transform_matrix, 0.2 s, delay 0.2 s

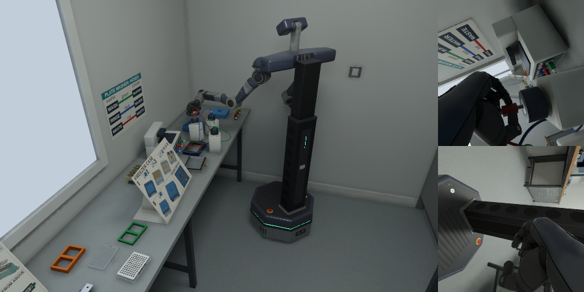R 150 -173 628, 0 71 -71, -100 -6 -6, 13, tips 17 27 106, 17 67 108, 6 43 74, -10 41 66, -22 39 60. L 356 592 995, -93 17 -32, -16 -99 -3, 4, tips 18 -33 106, 18 -59 108, 6 -45 62, -11 -43 56, -22 -42 51. Base. Camera -1568 1347 1906, 78 -38 -49, -45 -89 -2
right matrix: 0.087 -0.996 0.001 0.150 -0.703 -0.061 0.709 -0.173 -0.706 -0.063 -0.705 0.628; gripper: 0.013; thumb: 0.017 0.027 0.106; index: 0.017 0.067 0.108; middle: 0.006 0.043 0.074; ring: -0.010 0.041 0.066; little: -0.022 0.039 0.060
left matrix: 0.322 -0.165 -0.932 0.356 -0.023 -0.986 0.167 0.592 -0.947 -0.032 -0.321 0.995; gripper: 0.004; thumb: 0.018 -0.033 0.106; index: 0.018 -0.059 0.108; middle: 0.006 -0.045 0.062; ring: -0.011 -0.043 0.056; little: -0.022 -0.042 0.051
base: 0.000 0.000 0.000

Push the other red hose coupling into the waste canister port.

right matrix: 0.087 -0.996 0.001 0.150 -0.703 -0.061 0.709 -0.172 -0.706 -0.063 -0.706 0.628; index: 0.017 0.068 0.108; middle: 0.006 0.044 0.075; little: -0.021 0.040 0.059
left matrix: 0.323 -0.166 -0.932 0.356 -0.022 -0.986 0.168 0.592 -0.946 -0.034 -0.322 1.000; gripper: 0.000; thumb: 0.020 -0.041 0.102; index: 0.020 -0.049 0.103; middle: 0.006 -0.045 0.063
